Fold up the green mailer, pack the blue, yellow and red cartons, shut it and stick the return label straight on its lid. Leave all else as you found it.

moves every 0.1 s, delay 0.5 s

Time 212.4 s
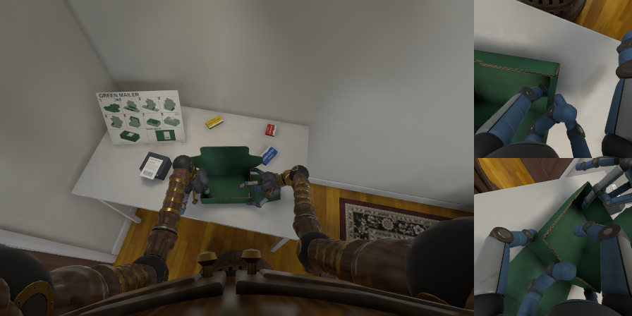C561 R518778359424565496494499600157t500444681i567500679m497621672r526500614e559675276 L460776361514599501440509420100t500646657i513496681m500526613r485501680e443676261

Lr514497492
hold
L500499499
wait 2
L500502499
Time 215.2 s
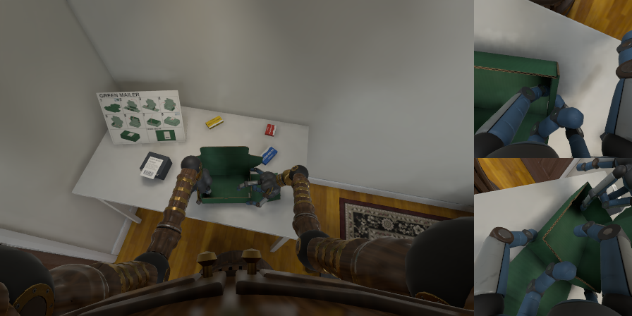C561 R518778360424565496494499600157t500445681i567500679m497621672r526500614e558675278 L459778363498600503440501420096t500646657i515494681m496531604r486496681e443676264

Li510500501m507495519r489493502
Lm507495519
L499515493i510499501r490497501
Li510499500m505495519
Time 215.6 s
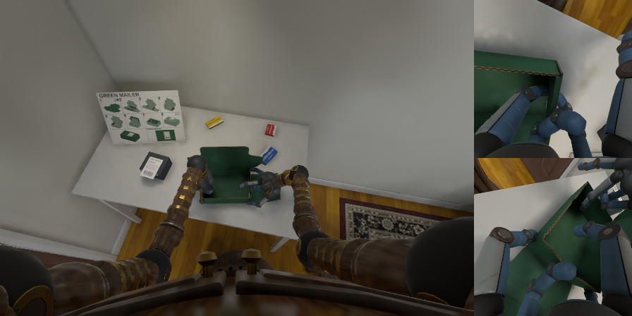C561 R518778360424565496494499600157t500444681i567500679m497621672r526500614e558675277 L459779364494600502440498420096t500646657i516495682m499531597r490507676e444676266

Li510500500m502495519
Li512500501m500496520
Li512501502m497496520
Lm496496519
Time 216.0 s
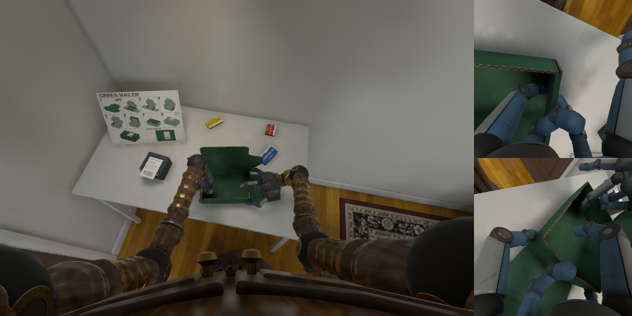C561 R518778359424565496494499600157t500444681i567500679m497621672r526500614e558675277 L459779364493600501440497420095t500646657i524495682m502532596r480501678e444676266

Li505500501m496495519
hold
Lm500495520
Lm503495520
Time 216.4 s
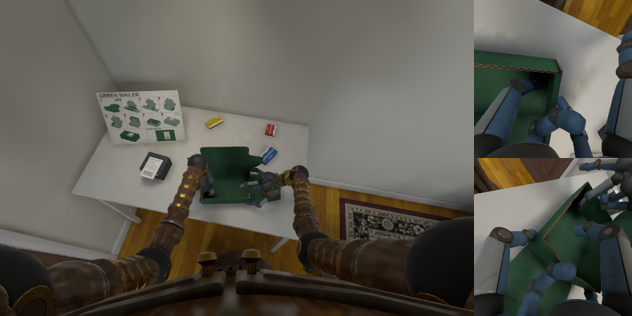C561 R518778359424565496493499600157t500444681i567500679m497621672r526500614e558675277 L459779364493600501439496420094t500646657i537495683m500532597r478500679e444676267

Lm506495520
L497513493m506495519
L498509492m507495519
L499505491m506495519
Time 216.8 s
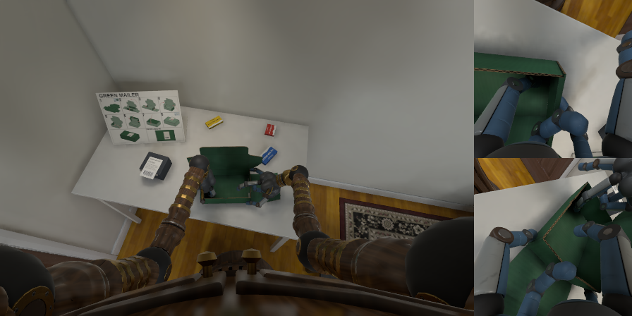C561 R517778360424564496493499600157t500444681i567500679m497621672r526500614e558675277 L459779363491600501439496421094t500646657i541495684m498533596r478500679e444676267

L500500492m505495519
L501498493m502494519
L501499496m497494516
Lm493493513
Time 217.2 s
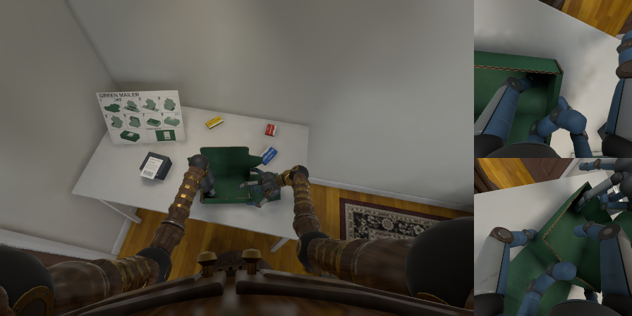C561 R518778359424565496494499600157t500444681i567500679m497621672r526500614e558675276 L459778363492600501440496421094t500646657i541495684m501532599r478500679e444676266

Lm493492509
Lm493491506
L499502499m495491504
L499496499m499492507
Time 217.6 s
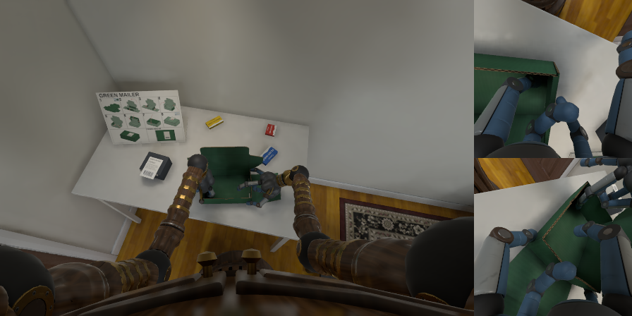C561 R518778359424565496494499600157t500444681i567500679m497621672r526500614e559675276 L459776361492600500439495421097t500646657i541495684m503530611r478500679e444676264

L499490499m505495509
L499492499m507501507
Li498502499m507506500
Li497502499m502506495
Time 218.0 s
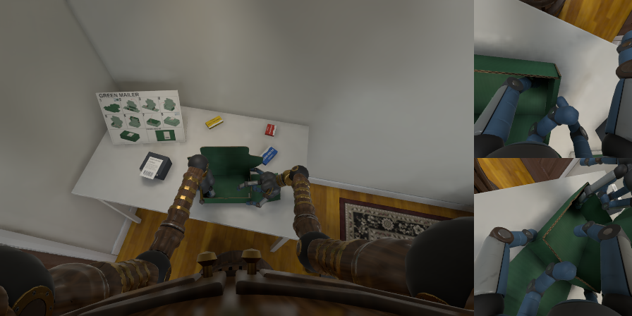C561 R518778359424564496494499600157t500444681i567500679m497621672r526500614e558675276 L459776361491600500439495421103t500646657i541495684m495524611r478500679e444676264

Li496503498m499504494
Rt500493500m500502499 Li496503498m498502495
Rt500489499m500503498 Li496503499
Rt500485498m500504497
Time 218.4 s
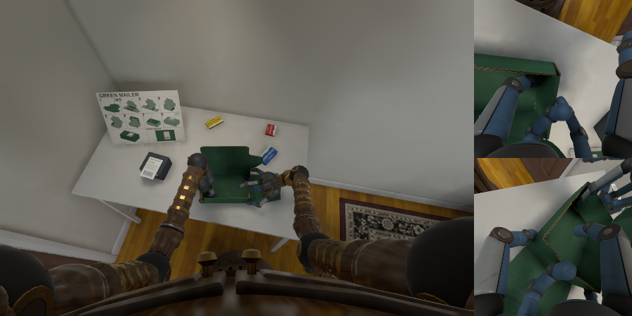C561 R518778359424564496494499600157t500444681i567500679m497621672r526500614e559675275 L459773361491600500439495421105t500646657i542494684m501522620r478500679e444676262

Li499500501
Rt500500499m500499501 Li501498502
Rt500509500m501498502 Li504496503
Rt500513500m502498502 Li505495502
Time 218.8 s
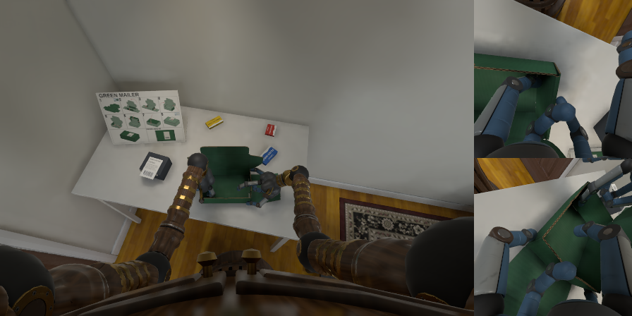C561 R518778359424564496494499600166t500437681i567500679m497623671r526500614e559675276 L459774361491600500439495421101t500646657i540497683m500526614r478500679e444676262

Rt500515499m503498502 Li504496501
Rt500521498m504494504 Li502499499
Rt500523497m505492506 Li501503498
Rt500523496m504490506 Li501506498
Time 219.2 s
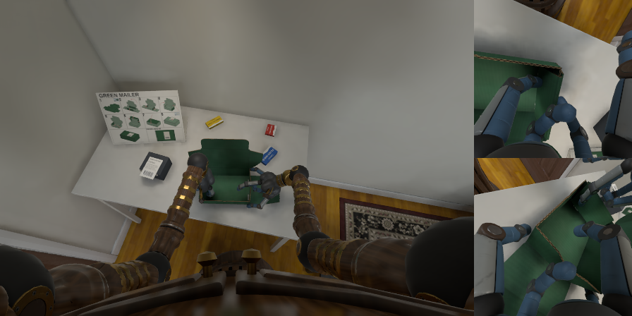C561 R518778359424564495494500600172t500432679i567500679m497624670r526500614e558675276 L459773361491600500439495421101t500646657i541495685m500526613r478500679e444676262

Rt500517496m501486507 Li499509497
Rt500508497m498483509 Li495509497
Rt500500498 Li492507498
L500501501500501495500i490504500
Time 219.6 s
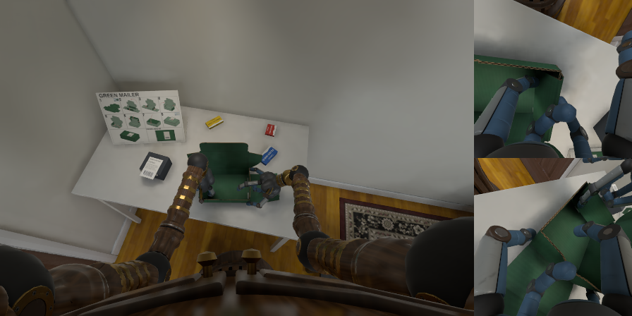C561 R518778359424564495494500600161t500447680i567500679m501628669r526500614e558675276 L459774361491600500439495421101t500646657i544492685m500526613r478500679e444676262

L499504506500504483500i490498501
Rt500497500 L498504509501504479500i490491501
Rt500496501 L498501506501502487500i495486501r501498500
Rt500496501 Li502485501r501496501
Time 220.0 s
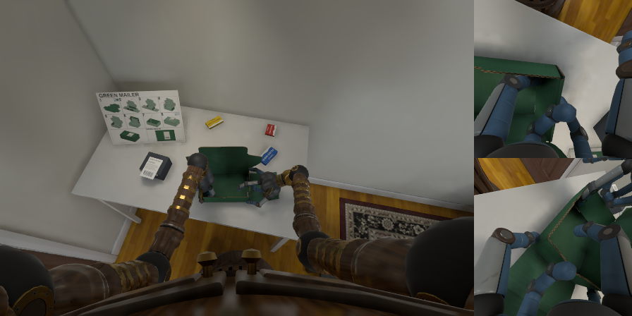C561 R518778359424564495494500600158t500448679i567500679m501626671r526500614e558675276 L459774361491600500440495420101t500646657i542500682m500526613r478500679e444676263

Rt500501500m500488505 Li511490500r502495500
Rt500507499m500488506 Li510500499r502494500
Rt500512497m500489505 Li510514500r500495499
Li488515500r499498499
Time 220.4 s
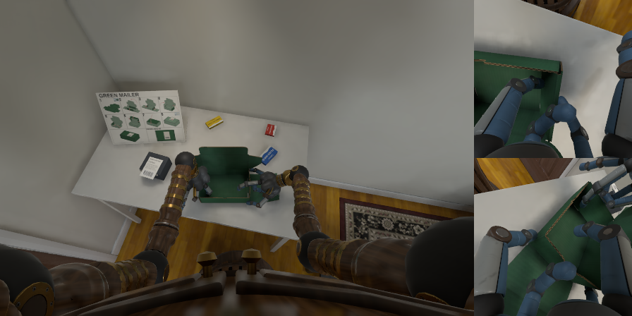C561 R518778359424564496494500600162t500440680i567500679m500622673r526500614e559675276 L459775364513599500437508423101t500646657i533493684m500526613r477501679e443676264

Li478512493r510500499
hold
Li478506491
Li479506489
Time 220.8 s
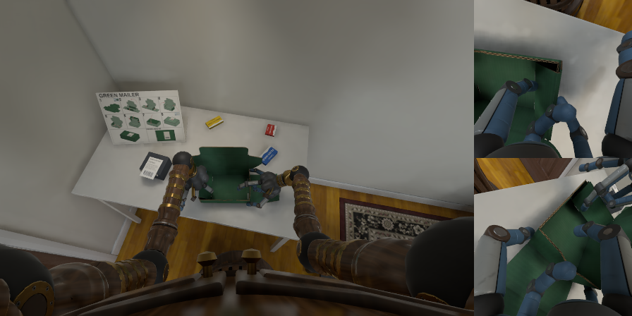C561 R518778359424564496495499600163t500438680i567500679m500621674r526500614e559675276 L459775364514599500437509423101t500646657i542485683m500526613r477500680e442676264

Li480505488r506498498
Li480503488
Li481500487
Li481499487
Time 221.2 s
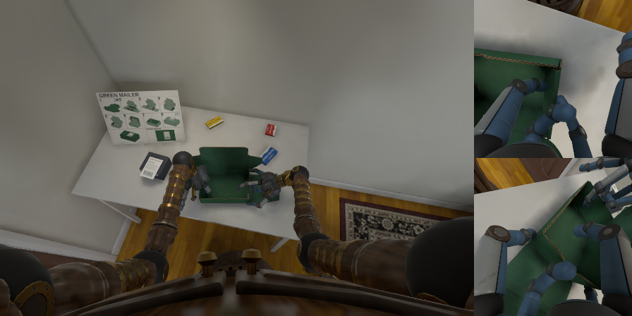C561 R518778359424564496495499600160t500442679i567500679m500621674r526500614e559675275 L459775364514599500437509423101t500646657i524500678m500526613r481502681e442676264

hold
hold
L499505499
L499510499
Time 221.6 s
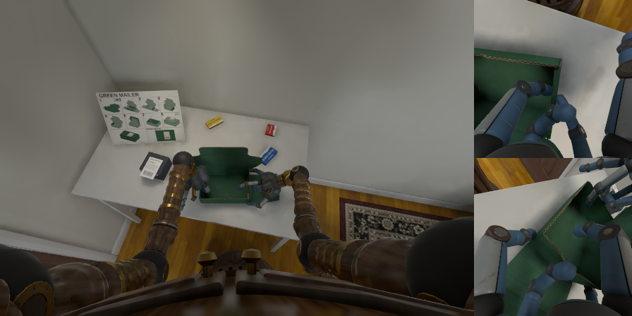C561 R518778359424564496494499600159t500442679i567500679m500621674r526500614e559675275 L459775364513599500437509423101t500646657i514502674m500526613r480502682e442676264

L499511500
L499512499500500501500i488503492m499499504
L499513498m499498509
L499515498499501501500m498496515
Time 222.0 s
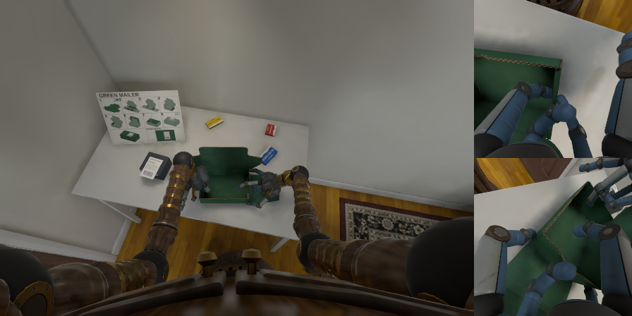C561 R518778359424564496495499600159t500442679i567500679m500621674r526500614e559675276 L459776364513599500437509423101t500646657i510499671m500526613r480503682e442676264

L499517497499501501500m497493519
L499518497500500501500m496494519
hold
L498517496
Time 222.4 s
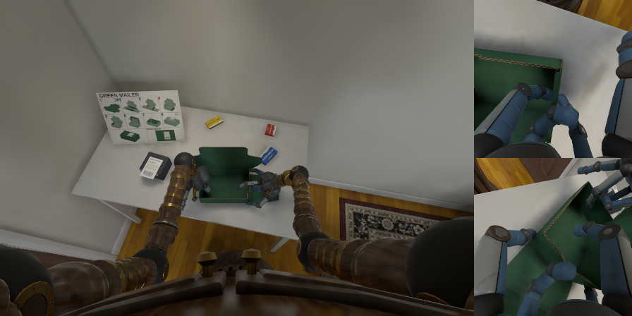C561 R517778360424564496495499600159t500442679i567500679m500621674r526500614e558675277 L459777365512599501437508423099t500646657i508499669m500528607r481505681e442676266

hold
hold
L498517496498500502500
L498517496498500506500
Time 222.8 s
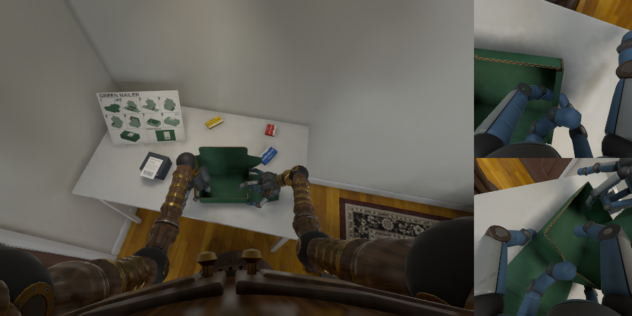C561 R517778360423564496495499600159t500443679i567500679m500622674r526500614e558675278 L459778366509600502436507423097t500646657i507499669m500529604r481506681e442676267

L498517496499501507500
L497517496499500507500
L497517496498500507500
L497517496498500507500
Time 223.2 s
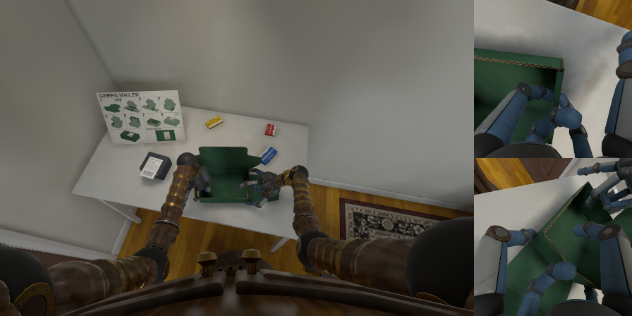C561 R517778360423564496495499600159t500443679i567500679m500622674r526500614e558675278 L459778366507600501436505423097t500646657i507499668m500530603r481506681e442676268

L497516497499500505500
Lm505494517
Lm506495519
hold
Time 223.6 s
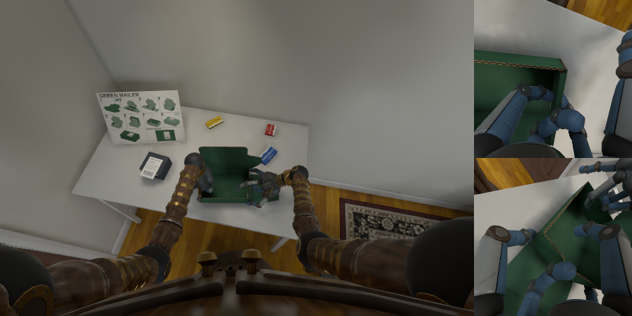C561 R517778360423564496495499600159t500443679i567500679m500622674r526500614e558675278 L459779366495600501436498423096t500646657i507497668m498531600r482505681e443675269

Li512500504m506495519r496500500
Rt500502500 L497514494i510500500m507495519r493499500
Rt500503501 Li510500500r491499500
Rt500505501 Li510500500m505496519r496500501
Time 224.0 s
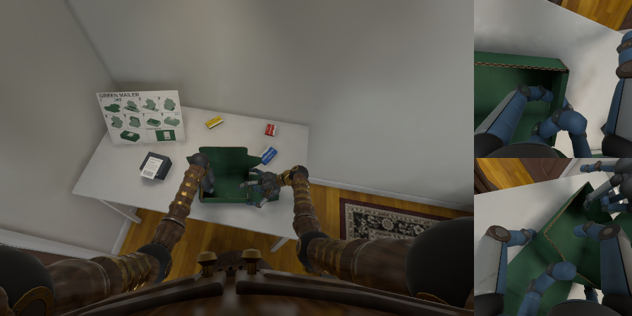C561 R517778360424564496495499600159t500443679i567500679m500622674r526500614e558675278 L459779366491600501436495423095t500646657i508496669m498531597r483504680e444675270

Rt500508500 Li510500499m502496520r501500501
Rt500510499 Li510500499m499496520r504500500
Rt500511497 Li510500499m496496520
Li512500501m494496520
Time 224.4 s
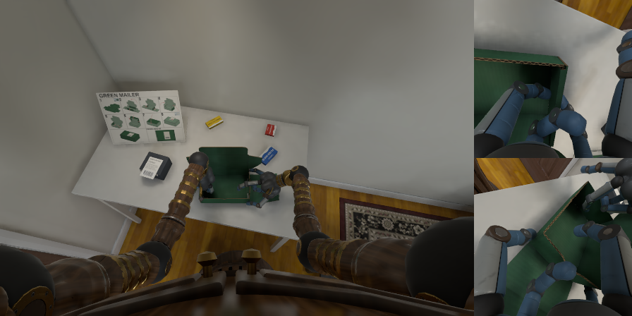C561 R518778359424564496495499600160t500441680i567500679m500621674r526500614e558675276 L458779367491600500436495423094t500646657i516496669m502532595r478503680e444675270

Li513500502m494496519
Li514500502m496496519
Li512500502m499496520r502501500
Lm503496520r503501500
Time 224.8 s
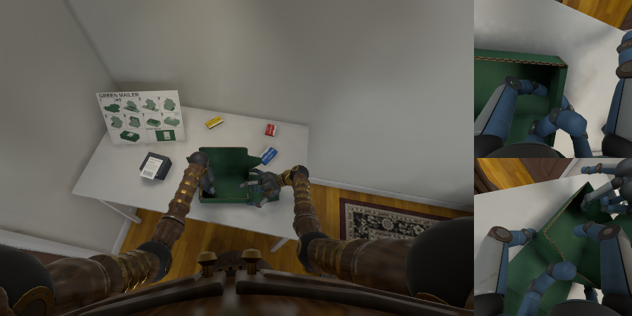C561 R518778359424564496494500600159t500443681i567500679m500621674r526500614e558675277 L458779366491600500436494423094t500646657i528496668m500532594r479503681e444675270

Lm505496520r504501499
L496511494m506496520
L497504493499500497500m507496519r500499500
L497496493500501496500m506496519r498499500
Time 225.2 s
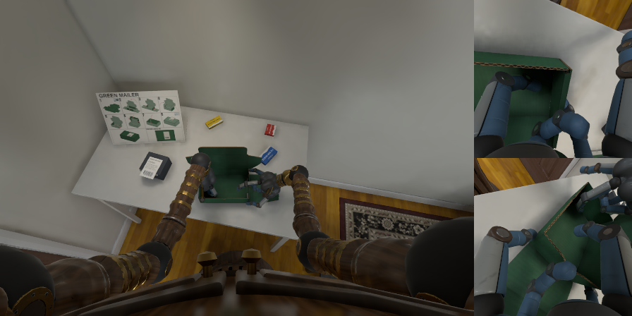C561 R517778360423564496494500600159t500443680i567500679m501622673r526500614e558675277 L459780366489599501436494423094t500646657i543496670m498532594r479504681e444675270

L497489494500501496500m504495519
L498486496500501496500m498494519
L498490499m493493515
L499496499i499502503m494496503r499499500
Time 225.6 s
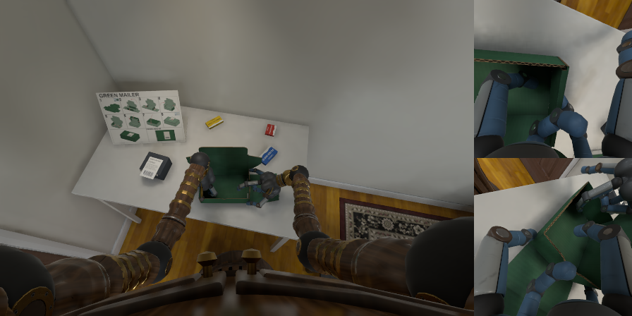C561 R518778359424564496494500600159t500443680i567500679m501622674r526500614e558675276 L458779366491600500436494423094t500646657i547496671m502532598r483505680e444675269

Li498503504m498499495
Li495504504m501501493
Li496504503m501502495
Li497503501
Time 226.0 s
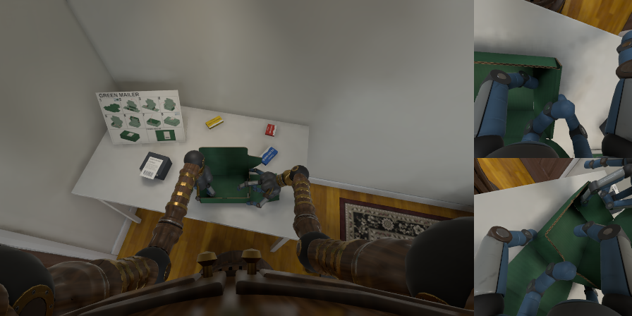C561 R518778359424564496494500600158t500444680i567500679m500622674r526500614e559675276 L458774364496600500435497424100t500646657i547496671m502526620r481504680e444676265

Li500501498
L500501499i505499497m500500499
Li509497497
Li509496496
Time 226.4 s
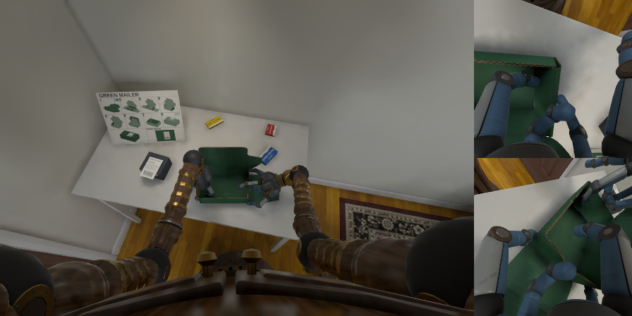C561 R518778359424564496494500600158t500444680i567500679m500622674r526500614e558675276 L458774364496600500435497424101t500646657i545498676m500525615r480503680e443676265

Li504498498
Li497500500
Li495502502
L499500499501500498500i491502502
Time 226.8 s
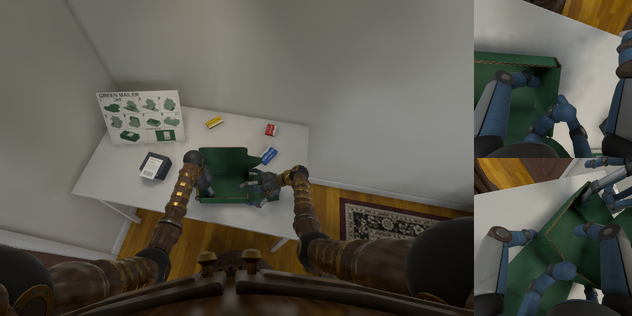C561 R518778359424564496494500600158t500444680i567500679m500622674r526500614e558675276 L458774364496600500435497424101t500646657i548498673m500526613r480503680e444676265

L498502498500499489500i489503502
L496504497500499483500i488503501
L497502499501499488500i489503499
Li493503497
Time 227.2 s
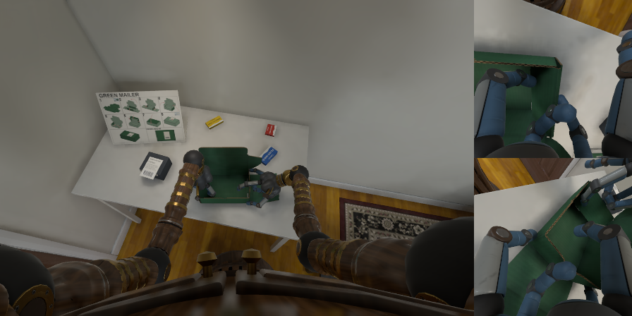C561 R518778359424564496494500600158t500444680i567500679m500622674r526500614e558675276 L458774364496600500435497424101t500646657i551496673m500526613r480503680e444676265

Li500501496
Li509500497
Li509498497r510497499
Li511497498
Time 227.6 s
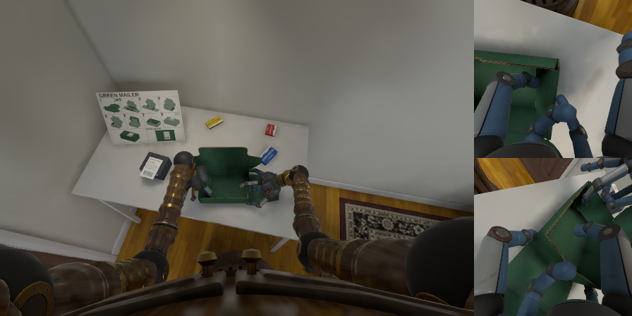C561 R518778359424564496494500600158t500444680i567500679m501622674r526500614e559675276 L458775364513599500436509423101t500646657i542498675m500526613r480503680e442676264

Li506498500
Li500500502r512497496
Li496501503r515496494
Li493502503r517495491
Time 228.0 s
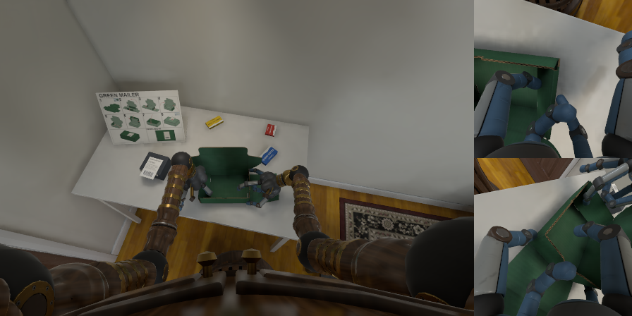C561 R518778359424564496494500600158t500444680i567500679m501622674r526500614e558675276 L458775364514599500437509423101t500646657i546498671m500526613r481502680e442676264

L501500498i490502503r519495489
Li489502501r514494491
Li489501499r510494492
Li493500497r506495495
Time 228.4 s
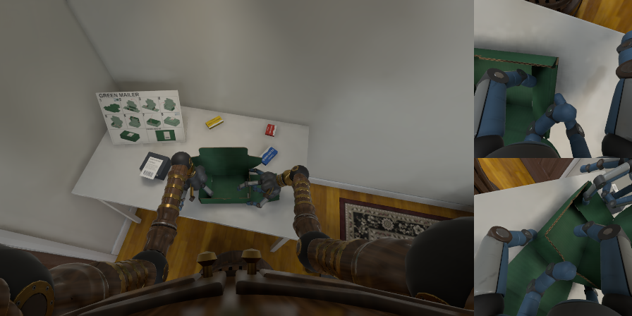C561 R518778359424565495494500600158t500444680i567500679m501622674r526500614e559675276 L457775364513599501437509423101t500646657i551496673m500526613r488501681e442676264

Li501499496r503496496
hold
hold
Li510501501r499503502
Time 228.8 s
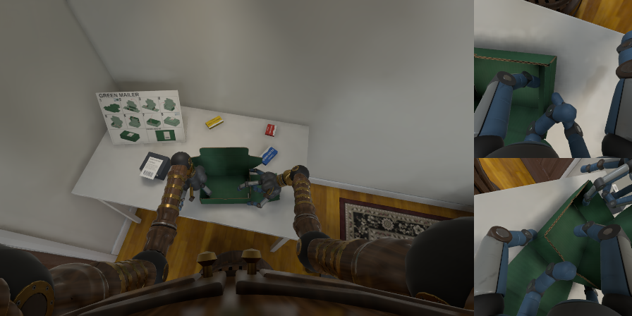C561 R518778359424565495493500600158t500444680i567500679m501622674r526500614e559675276 L457775364513599501437509423101t500646657i542498675m500526613r493499678e442676263

Li490504502r502504502
Lr505505500
Li487503501r505501499
Lr506498497
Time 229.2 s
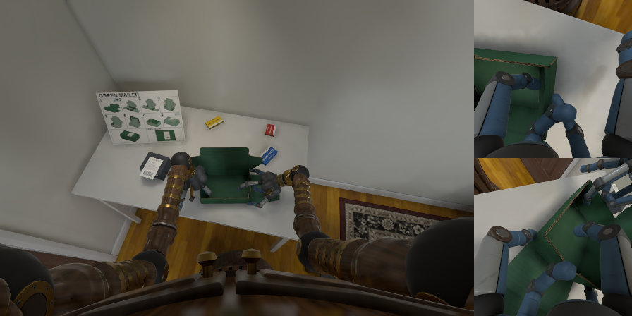C561 R518778359424565495494500600158t500444680i567500679m500622674r526500614e559675276 L457775364513599501437509423101t500646657i542496672m500526613r490498677e442676263

Li496500499r505494496
Lr502491497
Lr500489497
Lr502490496
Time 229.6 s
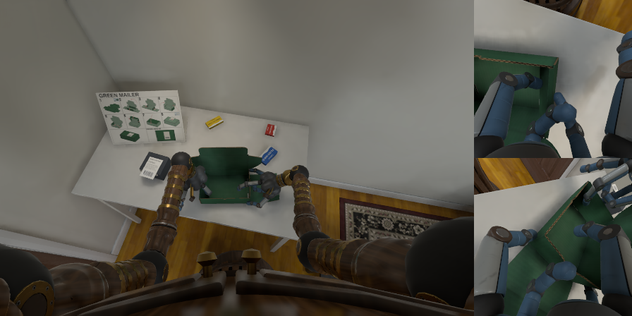C561 R518778359424564495494500600158t500444680i567500679m501622674r526500614e558675276 L457775364513599500437509423101t500646657i537500675m500526613r489504681e442676263

hold
hold
hold
Rt500493500m500500501
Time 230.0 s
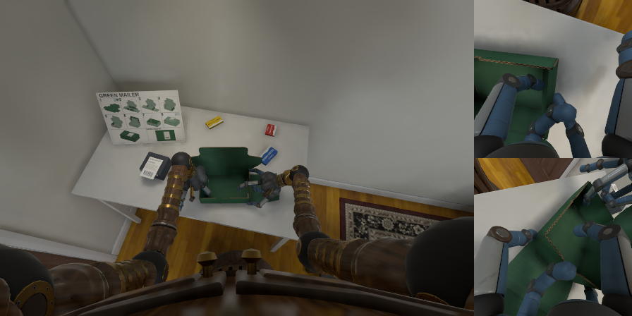C561 R518778359424564496494500600158t500444680i567500679m500622674r526500614e559675276 L457775364513599500437509423101t500646657i534498674m500526613r487499680e442676263

Rt500489499m500500501
Rt500486499m500499500
Rt500491499
Rt500499500
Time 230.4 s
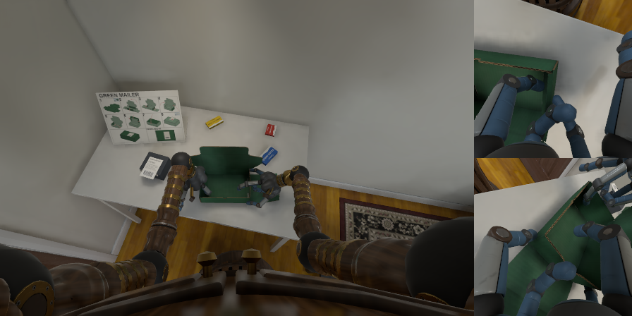C561 R518778359424564496495499600158t500444680i567500679m500622673r526500614e559675276 L457775364513599500437509423101t500646657i534498674m500526613r486496679e442676263

Rt500506500
Rt500509501
Rt500510501
Rt500514501
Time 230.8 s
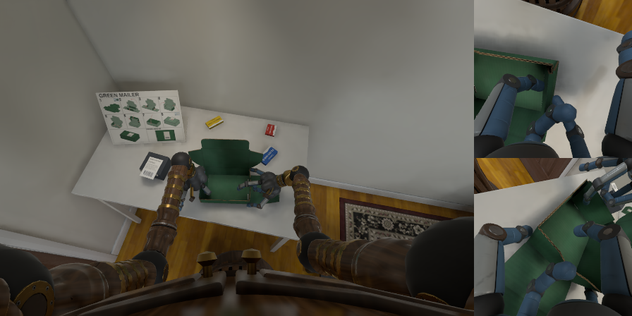C561 R518778359424564496495500600174t500430679i567500679m498624672r526500614e559675275 L457775364513599500437509423101t500646657i534499674m500526613r486495678e442676263

Rt500517499
Rt500518498
Rt500515497
Rt500509496
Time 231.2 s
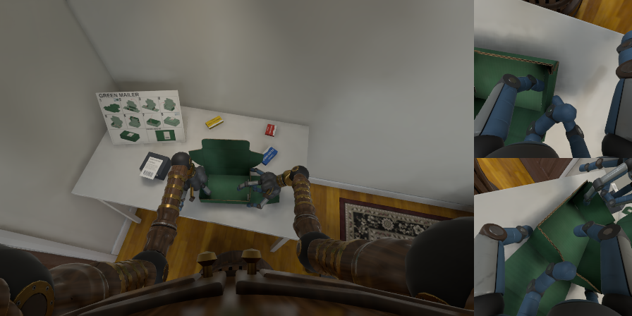C561 R518778359424564496494500600171t500435680i567500679m499625671r526500614e559675276 L457775364513599500437509423101t500646657i534499674m500526613r486495679e442676263

Li490502501r510511498
Lr510516498
Lr510516498
Lr510511496
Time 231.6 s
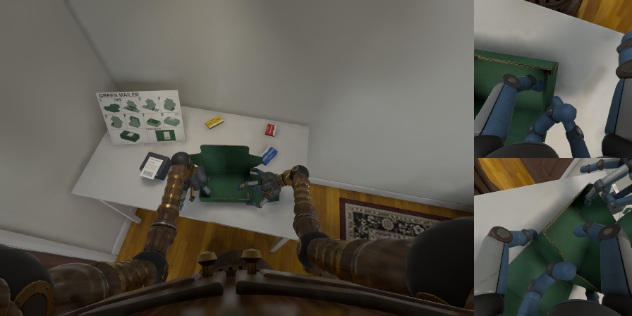C561 R518778358424564495493500600161t500446680i567500679m500627670r526500614e558675276 L457775364513599501437509423101t500646657i534498674m500526613r485494679e442676263

Lr507500497
Lr503488499
Lr497484500
hold
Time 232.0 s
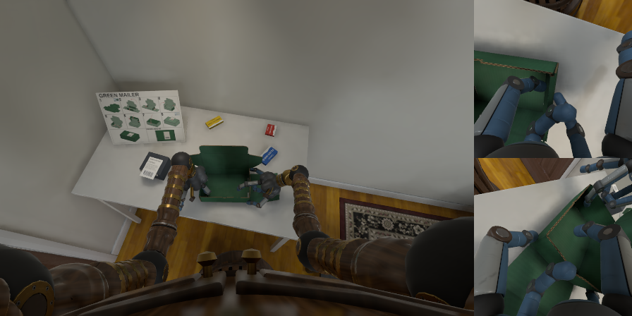C561 R518778359424564495493500600161t500447678i567500679m500627670r526500614e558675276 L458775364514599500437509423101t500646657i528499676m500526613r492508679e442676263

Lr492489501
Lr492489502
Lr493490502
Lr497494501
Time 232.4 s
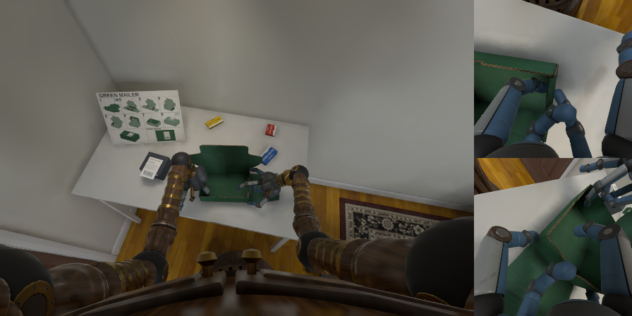C561 R518778359424564495494500600161t500447678i567500679m499628670r526500614e558675276 L457775364514599500437509423101t500646657i526498676m500526613r494506678e442676263

Lr504500500
Lr510507498
hold
L500499499
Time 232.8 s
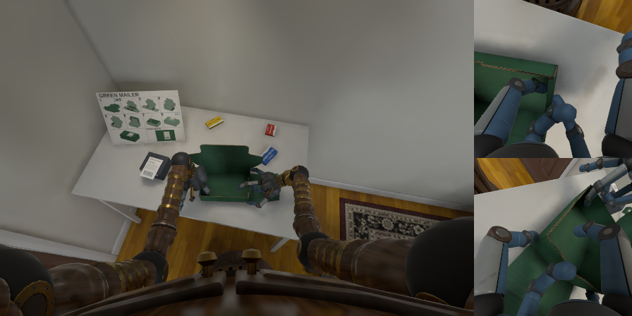C561 R518778359424564496494500600161t500447678i567500679m499628670r526500614e559675276 L458775364513599500437509423101t500646657i526499676m500526613r485495680e442676263

hold
hold
L500501501500501500500
L501503503500502500500
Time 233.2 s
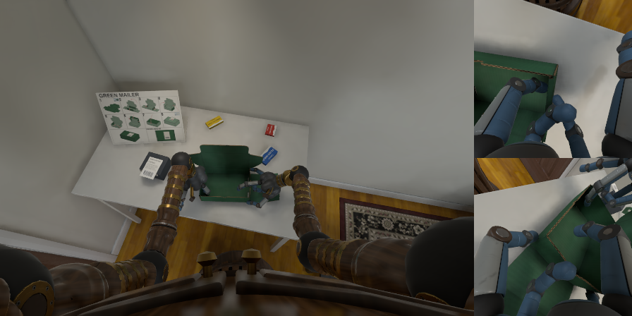C561 R518778359424564496494500600161t500447678i567500679m499628670r526500614e559675276 L458775364513599500437509423101t500646657i526500676m500526613r488500681e442676263

L501504504500502500500
L501504504500502500500
L501502503r498495499
Lr494491500
Li497501499m500499502r491488501
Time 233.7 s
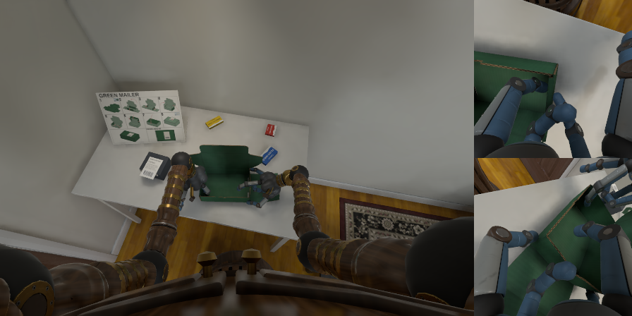C561 R518778359424564495494500600161t500447678i567500679m499628670r526500614e558675276 L458776364513599500436509424101t500646657i526500676m500526613r490502680e442676265

Li495501500m500499503r493488500
Li490500500m500498505r499492500
Li484500493r506499499
Li481500488m499498506r510506499
